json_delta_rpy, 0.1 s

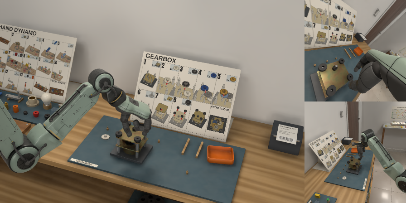R 476 -375 1003, 0 -2 -100, 39 -92 2, 20, tips 19 29 149, 20 84 150, 8 52 89, -13 48 79. Camera -777 -712 1944, 83 19 -53, 25 -97 4

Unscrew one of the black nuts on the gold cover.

{"arm": {"position": {"x": 1.4, "y": 0.4, "z": -2.2}, "rotation": {"roll": 0.0, "pitch": 0.0, "yaw": 0.9}, "grip": 0.13, "thumb": {"thumb_x": -0.9, "thumb_y": -5.5, "thumb_z": 1.0}, "index": {"index_x": -0.9, "index_y": 2.3, "index_z": 1.0}, "middle": {"middle_x": 0.0, "middle_y": -0.1, "middle_z": 2.9}, "ring": {"ring_x": 0.0, "ring_y": 0.0, "ring_z": 2.0}}}
